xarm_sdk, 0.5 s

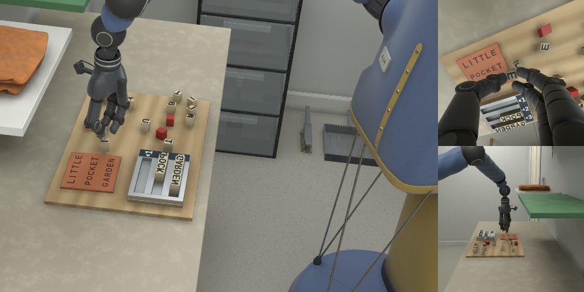R 835 -68 99, 3 -3 -100, -65 -76 0, 11, tips 0 -18 176, 15 19 178, -15 12 176. Base. Camera 955 1357 1148, -22 -76 -61, -97 21 9
arm.set_servo_cartesian([834.9, -67.7, 99.1, 179.9, -2.4, -40.5])
arm.set_gripper_position(64)
arm.move_thumb(0.0, -18.3, 175.9)
arm.move_index(15.2, 19.0, 178.3)
arm.move_middle(-15.2, 12.4, 176.0)
base.move(0.0, 0.0, 0.0)

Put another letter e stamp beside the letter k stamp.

arm.set_servo_cartesian([765.4, 30.3, 97.3, 171.9, -2.3, -92.2])
arm.set_gripper_position(0)
arm.move_thumb(0.0, -13.6, 173.9)
arm.move_index(15.2, 11.4, 175.9)
arm.move_middle(-15.2, 12.0, 175.9)
base.move(0.0, -0.1, 0.0)
